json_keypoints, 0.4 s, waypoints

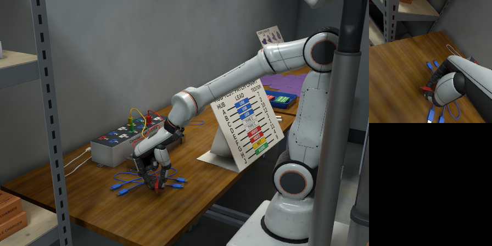R 472 118 913, -11 -4 -99, 93 35 -11, 1, tips 19 47 176, 24 74 176, 9 64 90, -15 60 80, -31 59 72. Base. Camera -224 1035 1560, 50 -79 -36, -84 -54 1
{"arm": {"points": [485.1, 122.6, 1031.8, 462.4, 114.5, 913.8, 481.9, 121.8, 911.4], "thumb": [18.6, 46.5, 176.3], "index": [23.8, 73.7, 176.2], "middle": [9.2, 64.0, 89.7], "ring": [-14.5, 59.9, 79.6], "little": [-31.2, 59.2, 72.0]}, "base": [0.0, 0.0, 0.000]}

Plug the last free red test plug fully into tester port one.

{"arm": {"points": [525.9, 115.0, 1064.9, 507.9, 107.6, 946.0, 527.1, 112.8, 944.5], "thumb": [18.6, 60.5, 172.3], "index": [26.8, 59.7, 170.2], "middle": [9.2, 64.0, 88.7], "ring": [-14.5, 61.9, 78.6], "little": [-30.6, 59.2, 71.8]}, "base": [0.0, 0.4, 0.000]}
